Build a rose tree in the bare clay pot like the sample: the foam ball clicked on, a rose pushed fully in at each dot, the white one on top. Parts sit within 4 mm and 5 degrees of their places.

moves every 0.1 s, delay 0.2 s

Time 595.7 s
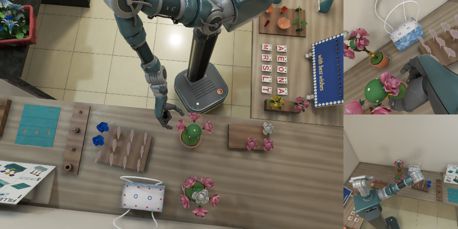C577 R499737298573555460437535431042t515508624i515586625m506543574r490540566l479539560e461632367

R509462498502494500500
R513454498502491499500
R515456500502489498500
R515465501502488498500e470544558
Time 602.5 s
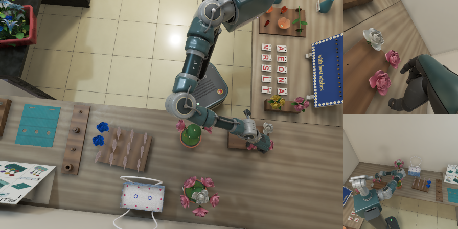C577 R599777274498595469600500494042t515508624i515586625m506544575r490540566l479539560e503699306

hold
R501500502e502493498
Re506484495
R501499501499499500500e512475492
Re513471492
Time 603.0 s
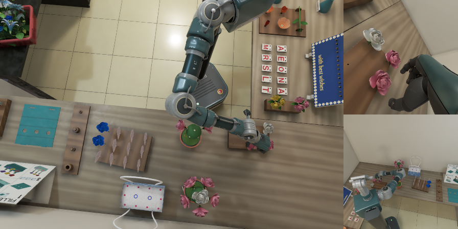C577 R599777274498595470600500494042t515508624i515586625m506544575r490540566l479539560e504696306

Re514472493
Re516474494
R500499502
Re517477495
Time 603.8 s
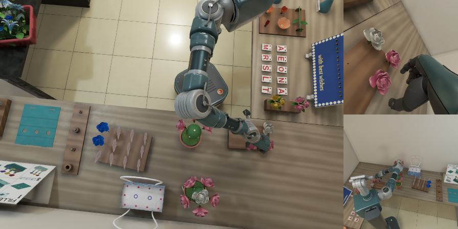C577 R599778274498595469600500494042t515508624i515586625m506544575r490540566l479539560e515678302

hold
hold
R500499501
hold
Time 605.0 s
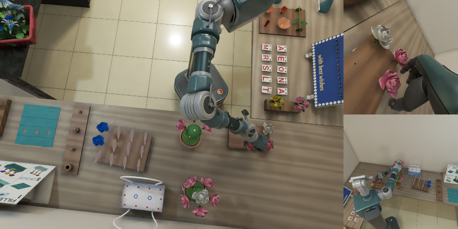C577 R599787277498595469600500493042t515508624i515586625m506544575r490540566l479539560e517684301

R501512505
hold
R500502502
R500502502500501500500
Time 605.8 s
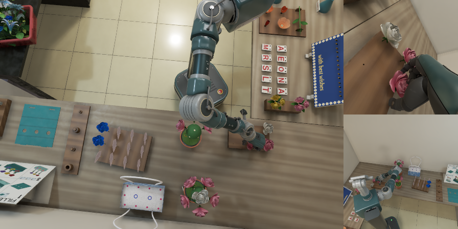C577 R600792278498595469600500492037t515511624i515582625m506543574r490540566l479539560e517690302

Ri500495500
Rt500503500i500495500
Rt500504500i500495500
Rt500504500i500495500
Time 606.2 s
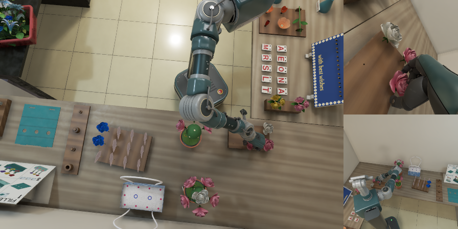C577 R600792278498595469600500492030t515514624i515576625m506543574r490540566l479539560e517690302

Rt500504500i500495500
Rt500504500i500495500
Rt500504500i500495500
Rt500499500i500495500
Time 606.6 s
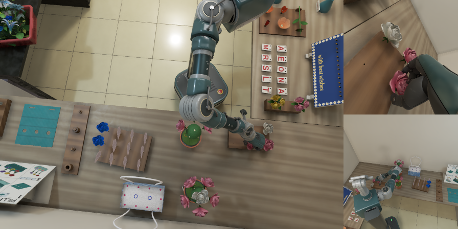C577 R600792278498595469600500492024t515518624i515571625m506543574r490540566l479539560e517690302

Rt500504499i500496499m500500499l500500499
Rt501508498i501493498m500500497r500500497l500500497
R500494501t501507499i501495499e502493499
R500485501t500505500m500500497r500500497l500500497e502484498
R501475501i500494499m500500497r500500497l500500498
R500469501t500503500i500495499m500500497r500501498l500501498
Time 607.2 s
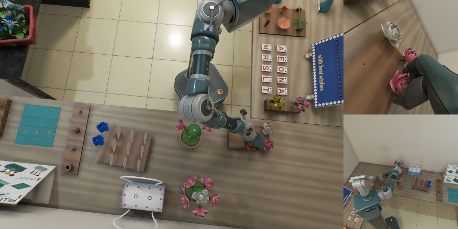C577 R600790278498595469600500492020t515521624i516569625m506543571r490540563l479539557e517688301

R500469501t500503499
R500476501t500504499r500501499e495481501
R500486501
R501493501
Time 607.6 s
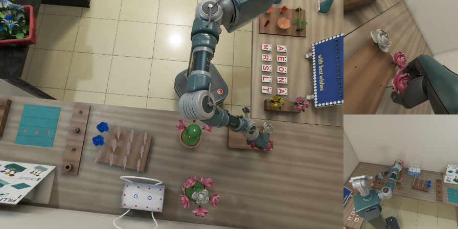C577 R600779278498595469600500492018t515522624i515567625m506543568r490541561l478540555e516678301

hold
hold
hold
R500494501502502501500t500503500
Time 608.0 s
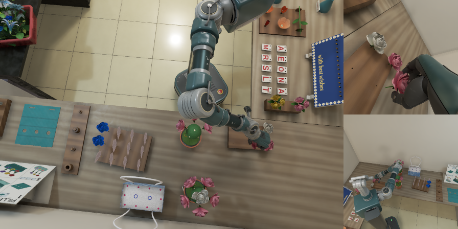C577 R600777278498595469600500492017t515523624i515567625m506543568r490541561l478540555e515677301

R498486500505505502500e507479501
R494476498508508503500e510465503
R489471496510510504500i500496500e511459505
R483467494511511504500e501462507
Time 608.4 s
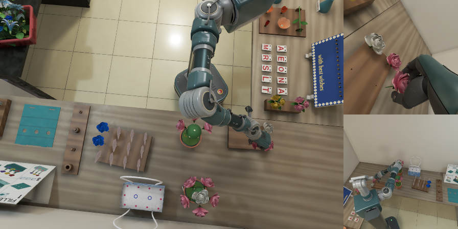C577 R598773278494597476599503487017t515523624i515567625m506543568r490541560l478540555e517670302

R479469493510511504500e486475508
R474469493511511504500t500504500i501495499e468492508
R468466493512511503500t500505500e452508509
R463463493513511502500e443519512
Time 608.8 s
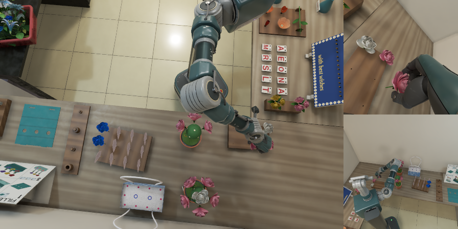C577 R591762275487599489596510475017t515523624i515566625m506543568r490541560l478540555e512659305

R459464492513511502500t500505499i500496499e447524514
R458466491512511502500e455524515
R457467490512511502500t500505499i500495499e463519515
R455469490511511501500t500505499i500494499m500501500
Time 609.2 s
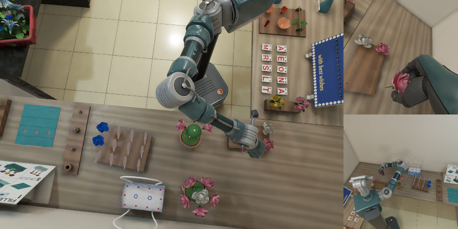C577 R573746272484598511590519461016t515524624i516566625m506543568r490541560l478540555e490666311

R454470490511510501500t500506499i501493499m500501499r500501499l500500499
R453471489511510500500t500507499i501492498m500501498r500501498
R452472489512510500500t500508499l500501498
R451475490512511499500r500501498
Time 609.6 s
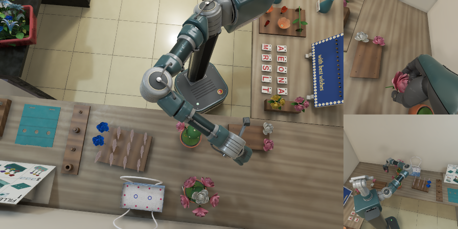C577 R555734268487595528584526452015t515524624i516565625m506544566r490542560l478540554e479670317

R450477491511511499500m500500499e486501511
R449479491512511499500e489500510
R447481491513512498500e492501507
R448485492513513497500
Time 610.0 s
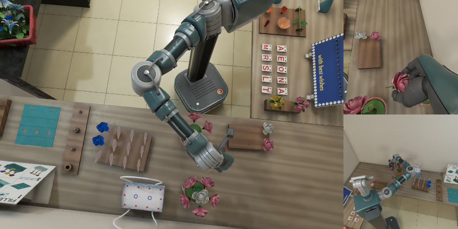C577 R534724264494589545577533445014t515525624i515564625m506544565r490542558l478541553e472670323

R449491493513513496500
R453497495513513496500
R458504498513513495500t500504499i500496499
R466511501513513495500m500500501r500500501
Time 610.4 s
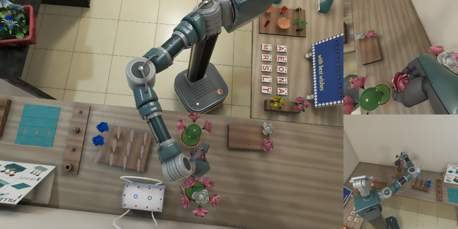C577 R516720261507581559569538439014t515525624i515564625m506544565r490542558l478541553e470672325

R473520504512513494500t501503499m500500502r500499501l501499501
R480527506511512494500r500499502l501499502
R488532508510511494500m500500502
R496530509508509494500
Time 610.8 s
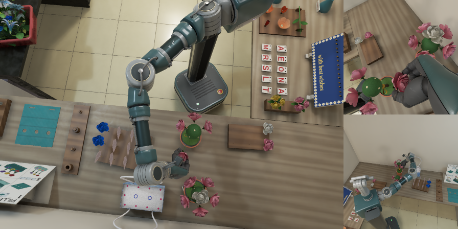C577 R504725261525568569561544434014t515525624i515564625m506544566r490542559l478541553e469676325

R500524508506507496500
R502516507503505498500
R502507505501502499500
R502501503
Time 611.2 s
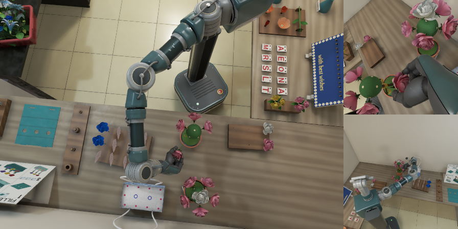C577 R502737264539558572556547432014t515525624i515564625m506544567r490541560l479540554e468680325

R501499502500500500500
hold
hold
R502499505498503501500
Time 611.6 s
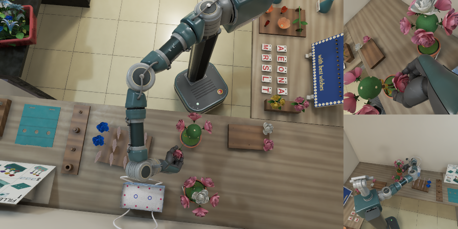C577 R502737264539557572556547432014t515525624i515564625m506544567r490541560l479540554e468680326

R504498509495506501500
R505497513493508501500
R505497514493508501500
R507500513495506501500
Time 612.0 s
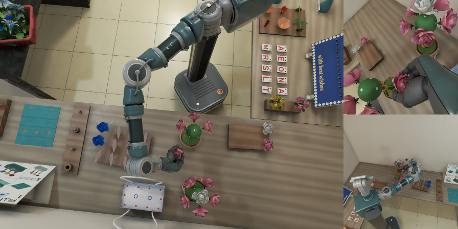C577 R504737266543561566551544426014t515525624i515564625m506544567r490541560l479540554e462681332

R509503512
R509503511
R507503509
R505502508t499504499m500500501
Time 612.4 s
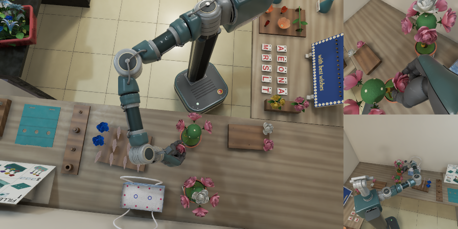C577 R507738271546564561546541422014t515525624i515564625m506544567r490541560l479540554e457682339

R504501506
R503499504
hold
hold
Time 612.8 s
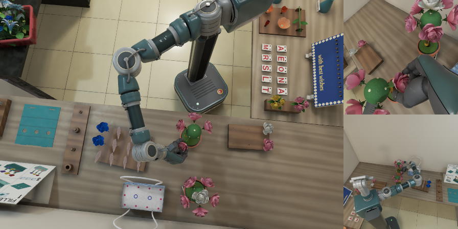C577 R508739272546564561546541422014t514525624i515564625m506544568r490541560l479540554e456682340

hold
R498500501499502499500
R497500501499503499500
R499500504
R504500506
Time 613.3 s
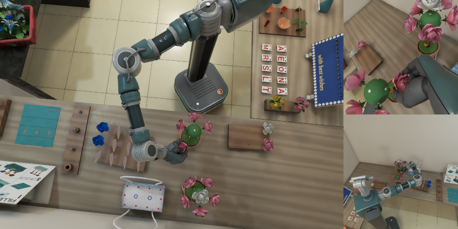C577 R508739272548564560545540420014t514525624i515564625m506544568r490541560l479540554e456682341

R506500507
R505501506
hold
hold
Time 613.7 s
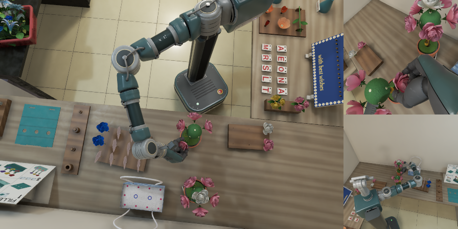C577 R509740274548565559545540420013t514526624i515564625m506544568r490541560l479540554e455683343

Rt501504500
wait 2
Ri501495499m500500499
R502499503
R503499503499499501500
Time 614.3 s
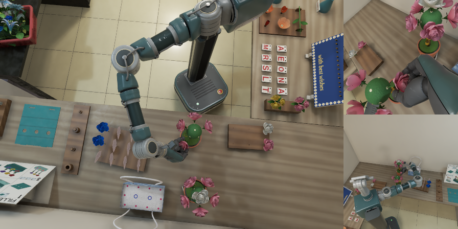C577 R509740274548564560545540420013t514526624i515564625m506544568r490541560l479540554e455683343

R504499504i500496499m500500501
R504500505499499501500t501505499m500500501
R504501507
R505502508i501495499
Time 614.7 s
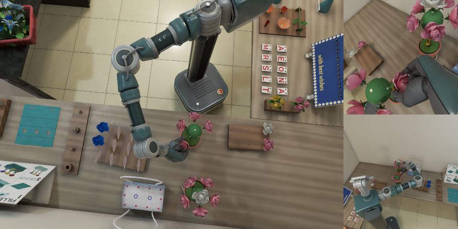C577 R510740274547565559545540420013t515526624i515563625m507544567r490541560l479540554e455683343

R506502508t501506499i501494499m500500499r500500499l500500499
R506503508t501507499i501493499r500501498
R505502507m500500499l500501498
R504502506m500500499
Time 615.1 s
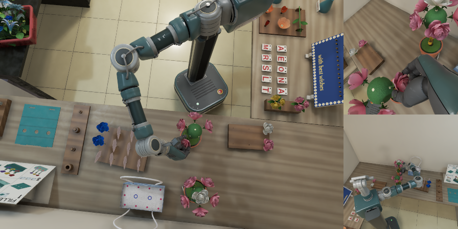C577 R511741276547566559545540420013t515526624i516563625m507544566r490542559l479540554e454683345

R503501505t500507498
hold
hold
Rt500505499
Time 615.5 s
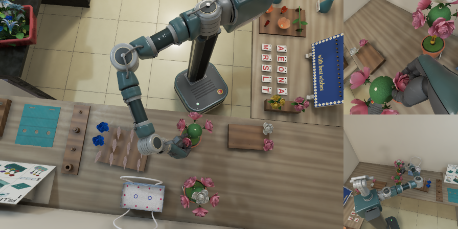C577 R513742278546566559545540420011t515527624i516562625m507544564r490542558l478541552e454683345

Rt500504500i500496499m500500501
Rm500500502l500500501
R500499500r500499501
R498499497502500499500
R496499496503502498500
R495499498502505499500
R494500503501509500500
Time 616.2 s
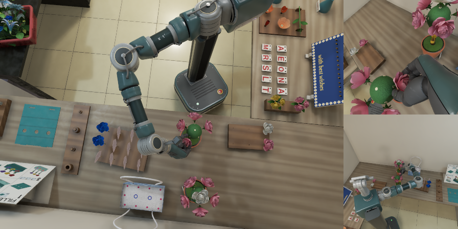C577 R512742277547564561545541421011t515527625i515563626m507544565r490541559l478541553e455683344

R494499507500513500500
R493498509499517500500e487508529
R493498510499519500500
R493498511500520500500
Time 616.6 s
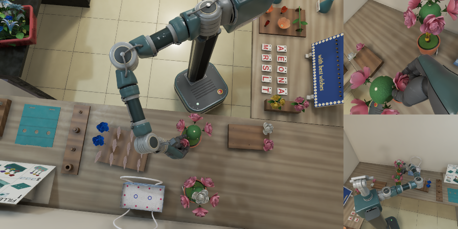C577 R509742278558563552531542415011t515527625i515563626m507544566r490541559l478541553e451685351

R494499511500521500500i501494498m500500501l501499501
R495499511500521500500t500507499i501492498l501499500
R496499512500520500500t500508498i501491498m500500499r499501499l500500499
R496499513500520501500e494500530
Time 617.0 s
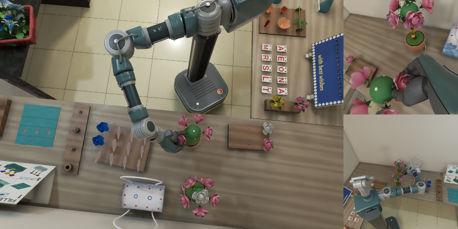C577 R507741281570563533506542409011t515527625i515562625m507544566r490541559l479540554e446686365

R497499512500521501500t501508498
R498499512500521500500r500500499
R499500513500520500500
R500500513500520501500t500504499i500496499
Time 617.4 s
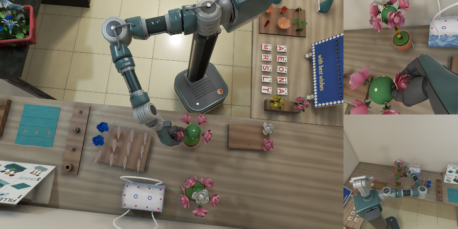C577 R506741284576563515483542411011t515527624i515561626m507544565r490542558l478541553e444685377

R501500513500521501500t499500500i500501500r500500501e499490518
R502499512500521500500t500499500
R502499512500521500500t500498500i500502500
R503500512500520500500t500498500i499502500
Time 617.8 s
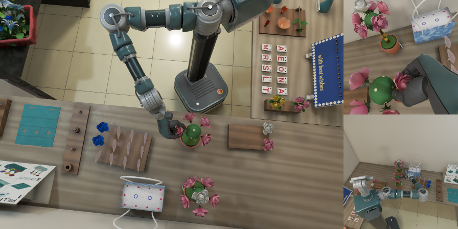C577 R506741288577564493458541419012t514526624i515562626m507544565r490542558l478541553e443680385

R504500512500521500500t500497500i499503500
R505500511500520500500t501493500i500510500m500499503r500500502l500499502
R505499509500518500500t501488500i500514500m500498505r500498503l501498503e501517507
R505500507500514500500t500484500i500517500m500498505r500498504l501498503e501515503
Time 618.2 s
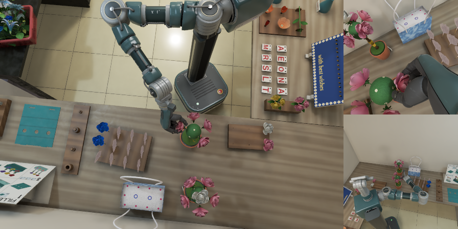C577 R506741292572563471437541434017t514523625i515566626m507544565r490542559l478541553e444683391

R504500505501510500500t500489500i500512500m499501506r500498503l501499503e500510501
R502500503501506500500t500495500r500499503
R501499502r500500502l500500502
Rr500500502
